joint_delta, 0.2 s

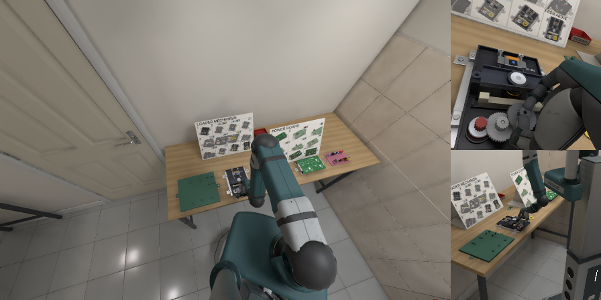R joints -30 83 120 -66 28, 373 216 21, -1 32 -95, 99 14 3, 2, tips 18 34 106, 19 57 108, 7 45 63. Torso joints 936. Base. Head 20 56. Camera 6 198 1004, 52 19 -83, 35 -94 0

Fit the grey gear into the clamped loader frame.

R500505495500500498t500505498i501496498m500500501 B500500500
